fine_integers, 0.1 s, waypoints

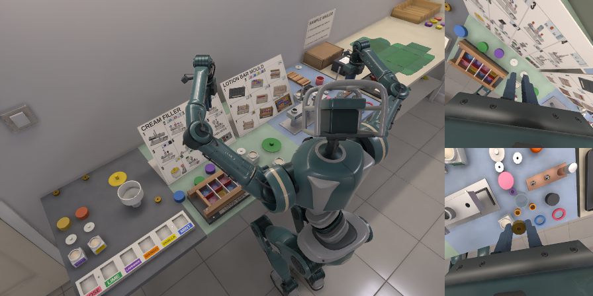R 463 -560 173, 0 0 -100, 6 -100 0, 28. L 500 250 310, -1 0 -100, 65 -76 0, 13. Base. Camera -380 581 1056, 62 -27 -73, -45 -89 -5
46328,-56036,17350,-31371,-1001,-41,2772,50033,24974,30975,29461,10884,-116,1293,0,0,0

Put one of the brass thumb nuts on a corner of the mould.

46340,-55965,17444,-31382,-967,-38,1892,50060,25034,30858,29520,10745,75,1293,-1101,3705,-157
